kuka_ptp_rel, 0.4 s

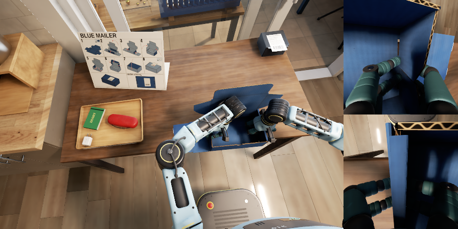R joints 61 32 -67 100 67 -100 -28, 464 -111 11, 0 1 -100, 3 100 1, 4, tips 19 -11 106, 19 8 104, -19 8 104, -19 -11 107. L joints 83 17 -95 79 82 -105 -27, 474 113 19, -14 37 -92, 2 93 37, 0, tips 19 8 130, 19 -7 130, -19 -4 128, -19 11 132. Torso joints 591. Base. Camera 228 236 859, 41 5 -91, -11 -99 -10

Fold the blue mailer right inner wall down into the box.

R: PTP_REL {A1 0.14, A2 0.31, A3 0.24, A4 0.24, A5 0.26, A6 -0.25, A7 -0.10}
R: GRIP(0.0)
